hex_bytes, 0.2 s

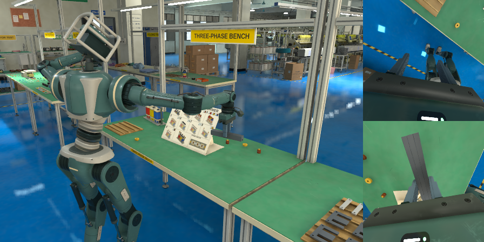R 244 520 1403, 0 100 0, -58 0 -81, 27. L -563 318 1768, 0 100 0, 87 0 -50, 71. Base. Camera 1506, 0 30 95, 100 0 0

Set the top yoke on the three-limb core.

7FB80759D800800800FFF8008008008008008005AA800800800
